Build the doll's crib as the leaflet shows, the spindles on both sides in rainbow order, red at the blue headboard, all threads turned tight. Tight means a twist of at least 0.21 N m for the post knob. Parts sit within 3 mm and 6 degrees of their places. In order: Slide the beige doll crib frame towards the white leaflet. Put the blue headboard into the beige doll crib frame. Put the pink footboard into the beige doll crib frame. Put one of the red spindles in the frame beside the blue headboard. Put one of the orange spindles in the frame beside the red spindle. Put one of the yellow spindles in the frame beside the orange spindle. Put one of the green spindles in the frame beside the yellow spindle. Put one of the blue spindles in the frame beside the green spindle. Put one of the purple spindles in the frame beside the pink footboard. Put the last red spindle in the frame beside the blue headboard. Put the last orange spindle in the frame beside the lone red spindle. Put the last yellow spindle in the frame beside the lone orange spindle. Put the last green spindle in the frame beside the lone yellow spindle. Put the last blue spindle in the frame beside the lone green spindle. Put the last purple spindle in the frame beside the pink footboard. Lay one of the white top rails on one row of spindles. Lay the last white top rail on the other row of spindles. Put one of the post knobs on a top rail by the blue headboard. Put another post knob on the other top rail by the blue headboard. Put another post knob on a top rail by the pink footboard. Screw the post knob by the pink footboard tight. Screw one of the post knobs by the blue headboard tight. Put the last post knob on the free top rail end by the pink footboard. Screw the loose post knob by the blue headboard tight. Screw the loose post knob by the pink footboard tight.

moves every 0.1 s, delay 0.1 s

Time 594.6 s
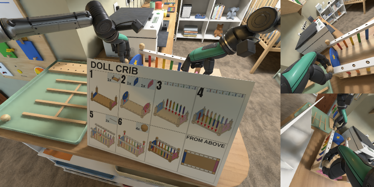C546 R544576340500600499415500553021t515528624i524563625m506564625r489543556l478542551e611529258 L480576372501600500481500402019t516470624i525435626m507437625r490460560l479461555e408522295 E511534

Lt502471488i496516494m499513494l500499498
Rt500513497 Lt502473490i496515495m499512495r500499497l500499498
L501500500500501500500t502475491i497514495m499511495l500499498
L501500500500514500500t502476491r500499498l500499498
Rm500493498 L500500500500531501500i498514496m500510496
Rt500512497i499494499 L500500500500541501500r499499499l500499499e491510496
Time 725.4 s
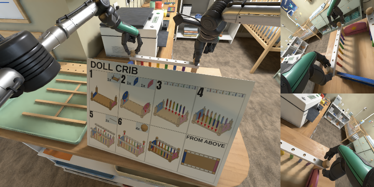C546 R556576372500600500526500597034t513522624i524570626m507572625r490541561l478540555e591519273 L488576391501600500407500464021t516471624i524437625m507434625r490457556l478458551e441535307 E511534

R501500499500470501500t502501500l501499503
R501499499500476501500r500500502
R501499500500487501500r499500502
R500499500l500500501
R500500500500499500500r500500502l500500501
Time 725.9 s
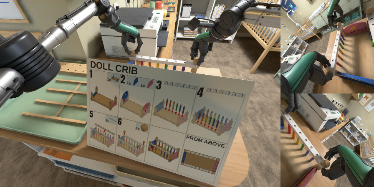C546 R557575372500600500494500600033t515523624i524570625m507571625r490541564l479539559e596523271 L488576391500600500407500464021t516471624i524437625m507434625r490457556l478458551e440535307 E511534

Rl500500501
hold
Rt500502500i500499500m500497500r500499501
R500500499500501500500t500508500i500493500m500492500
R500500499500502500500t500504499i500496500m500497499e499495500
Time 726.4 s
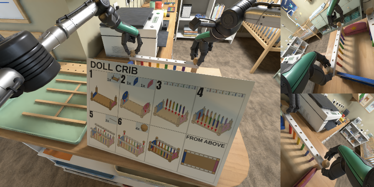C546 R557576371500600500494500600025t515527624i524567625m507567626r490540566l479539559e596523271 L488576391500600500407500464021t516471624i524437625m507434625r490457556l478458551e441535307 E511534

Rt501515496i499493498m499493497r500500498l500500499
R499500500500502500500t503527490i498488496m499487494r500500497l501500497
Rt505537483i498483494m499482492r500500497
R500499501500502500500r500500497l501501497
Ri497483494m499483493r500500497 Lt501491498m499506498
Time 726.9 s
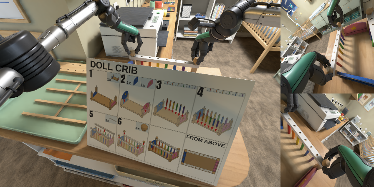C546 R557576371500600500497500600019t515530623i524564624m506565624r490540563l479539556e596521271 L488575391500600500407500464021t516471624i524437625m507434625r490457556l478458551e440535307 E511534

Ri497483494r500500497l500500498
Rr500500497l500500498
R500499501t505536483l500500498
Rr500501497l500501498
hold
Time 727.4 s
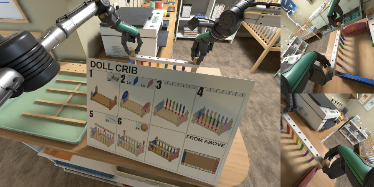C546 R557576371500600499497501600019t514530623i524564624m505565624r490540558l479540553e595521271 L488575391500600500407500465021t516471624i524437625m506434625r490457556l478458551e440535307 E511534

Rt505535484l500501499
R499499501500508500500t505534485i497484494m500484493r499501499l500501499
R499499501500524500500
R499499502500538499500
R499499502500544499500i497485495r500502499e470488515
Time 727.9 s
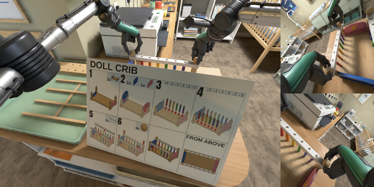C546 R556576371499600499532501595018t508531623i524562624m506566625r490542557l478541551e592519273 L488575391500600500406500465021t516471624i524437625m506434625r490457556l478458551e440535307 E511534

R500498502500538499500t510532486
R501498502501522499500t514531487i498488496
Rt518531487i498490496
R502498500500502499500t519530488
Rt520529489i497491497
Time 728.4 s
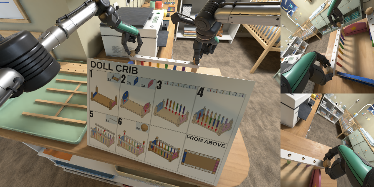C546 R556576372500600500555500583017t506531622i524561624m506566625r490543556l478541551e584517277 L488575391500600500406500465021t516471624i524437625m506434625r490457556l478458551e440535307 E511534

Rm499483493
Rt515524492i498493497m499487494
R501498501500500500500t505509498i499497499m500495498
R501499501500499500500t498500499i500499499m500501500
R500499500t499500499i500500499m500502500
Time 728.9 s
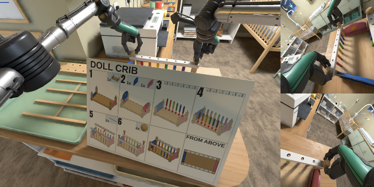C546 R556576372500600500555500584021t506529623i524562624m507566625r490543556l478541551e584517277 L488575391500600500407500465021t516471624i524437625m506434625r490457556l478458551e440535307 E511534

R500499500500499500500t499500499i500501500m500502500
R500499500500498500500t500499500i500502500m500503500
R500499500500497500500t501495500i500505500m500505500r500499501l500500501
R500500499500488500500t506494501i500506501m500503500r500498504 Lt500492498
R500500499500478500500t507496501m500501500r500499503l501498505
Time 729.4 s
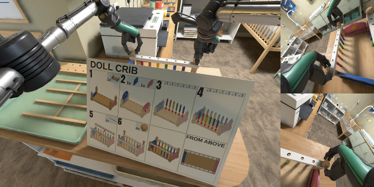C546 R557575372500600500545500589033t509523623i525569625m506572625r490541558l478541552e586517276 L488575391501600500406500465021t516471624i524437625m506434625r490457556l478458551e441535306 E511534

R501500499500472501500t506499501m500499500r500499506l500499503
R501500499500471501500t504500501i499501500r500499505l501498504
R501500499500470501500r500500504l501498503e517507491
R500500499501471501500r500500502l501499503
R500499500501481500500r500500502
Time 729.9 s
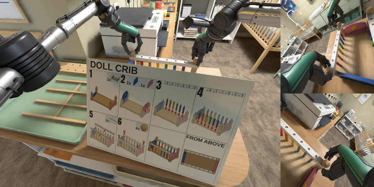C546 R557575372500600500501500600033t514522624i524570625m506571625r490541564l479538558e595521271 L488575391500600500407500465021t515471624i524437625m506434625r490457556l478458551e440535307 E511534

R500500500500492500500
Rl500501501
hold
hold
R500500500500501500500t501505500i500497500m500496500
Rt501511500i500491500m500490500
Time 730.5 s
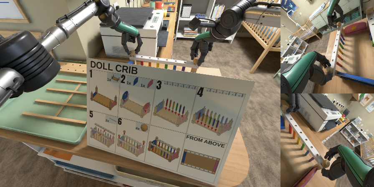C546 R557576372500600500494500600031t515523624i524569625m506570625r490541566l479539559e596522271 L488575391500600500407500464021t515471624i524437625m506434625r490457556l478458551e440535307 E511534

R500500500500502500500t501505499i500499500m500498500
Rt501516495i499494498m499494497r500500498l500500498
R500500500500502500500t503529488i498488496m499487494r500500497
R500499500t504537483i498483494m499483492r500500497l501500497
R500499501500501500500t504535484r500500497
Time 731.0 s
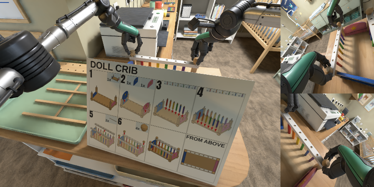C546 R557576371500600500497500600020t515530623i524565624m506565624r490541563l479539557e596522271 L488575391500600500407500464021t515471624i524437625m506434625r490457556l478458551e440535307 E511534

Rt504536484i497482494m500483493r500500497l501501498
Ri497482494r500500497l500500498
Rt504536483r500500497l500500498
Rl500500498
Rt503535484i498484494m499485493r500501497l500501498
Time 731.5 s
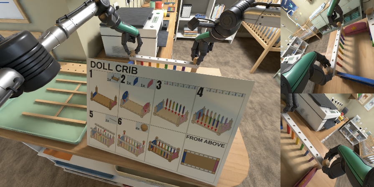C546 R557576372500600499497501600019t516530624i524564625m506564624r490540559l479540554e595522271 L488575391500600500407500464021t515471624i524437625m506434625r490457556l478458551e440535307 E511534

Rt503534485l500501498
R499499501500510500500t503533486i497485495m500486494
R499499501500528500500t503532486r499501499l500501499
R499499502500542499500l500501499e476486511
R499499502500547499500t506531487i498486495r500501499
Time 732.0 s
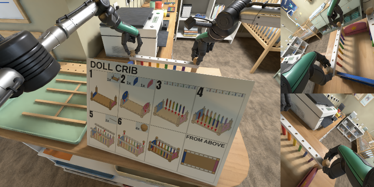C546 R556576372499600499528501596019t509531623i524563625m507565625r490542556l478542551e591519273 L488575391500600500407500465021t515471624i524437625m506434625r490457556l478458551e440535307 E511534

R500498502500538499500t510530488m499484493r500501499
R501498501500522499500t514529489i498489496
Rt517528489
Rt518527490i497491497
Rt519527490
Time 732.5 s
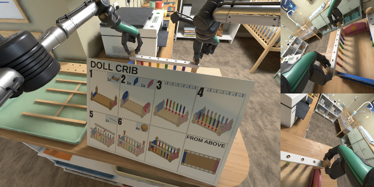C546 R556576372499600499559501581017t505531622i525561624m507566625r490543556l478542551e583518277 L488575391500600500406500465021t515471624i524437625m506434625r490457556l478458551e440535306 E511534

Rt515521494i498493498m499488495
R501498501500500500500t504507499i499497499m500496499
R499499501500499500500t497500499i500498499m500502500
Rt497500499i500499499m500503500
R499499500500499500500t498500499i500500499m500504500
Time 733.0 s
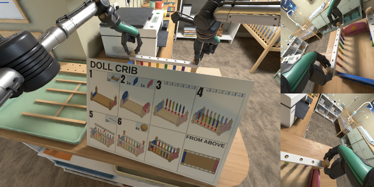C546 R557576372500600499558501581021t506529623i525563625m506566625r490543556l478542551e584518277 L488575391500600500407500464021t515471624i524437625m506435625r490457556l478458551e440535306 E511534

R499499499500498500500t499499499i500501499m500503500
R500500499500495500500t501494500i500505500m500505500r500499502l500499501
R500500499500481500500t506494501i499507501m500503500r500497503e515499492
R501500499500464500500t507496501m500501500r500498506l501498505
R501500499500454501500t507499502i499502501r500499504l501499503
